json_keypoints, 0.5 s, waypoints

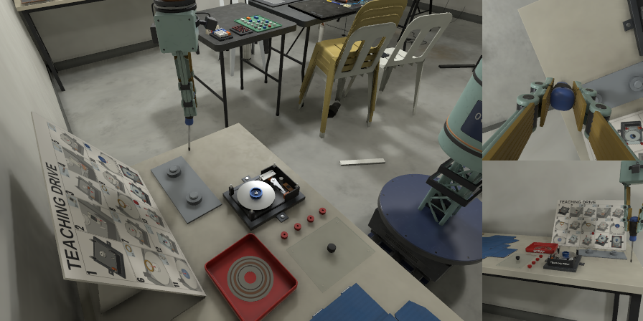R 935 -450 947, 2 -1 -100, 48 88 0, 31. Base. Camera 1180 197 1360, -39 -62 -68, -84 55 -3
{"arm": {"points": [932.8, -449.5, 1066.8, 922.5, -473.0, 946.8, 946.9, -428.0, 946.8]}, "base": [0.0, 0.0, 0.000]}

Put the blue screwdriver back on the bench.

{"arm": {"points": [848.6, -404.0, 1007.5, 837.6, -424.0, 887.5, 859.4, -384.0, 887.5]}, "base": [-0.1, 0.1, 0.000]}
